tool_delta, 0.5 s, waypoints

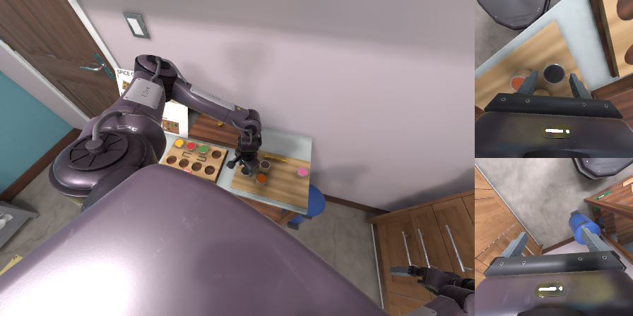R 548 622 -84, 0 100 0, -77 0 64, 110. L 38 658 341, 0 100 0, -60 0 80, 65. Base. Head 40 58. Camera 726, 0 85 52, 100 0 0

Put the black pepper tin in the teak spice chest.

R500500500 L498501526 B500500500
